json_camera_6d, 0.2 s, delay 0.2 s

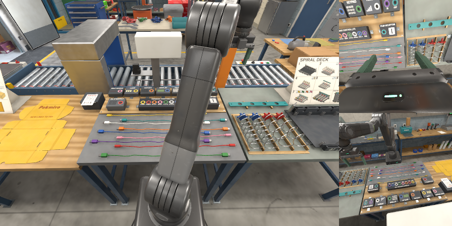R 300 -246 695, 0 71 71, 100 0 0, 110. Base. Head 0 45. Camera 1507, 0 -71 -71
{"arm": {"position": [0.300, -0.246, 0.695], "rotation": [0.002, -0.706, 0.708, 1.000, 0.001, -0.001], "gripper": 0.110}, "base": [0.000, 0.000, 0.000], "head": [0.001, 0.783]}

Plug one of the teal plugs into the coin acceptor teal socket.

{"arm": {"position": [0.300, -0.215, 0.727], "rotation": [0.002, -0.707, 0.708, 1.000, 0.001, -0.001], "gripper": 0.110}, "base": [0.000, 0.000, 0.000], "head": [0.001, 0.784]}
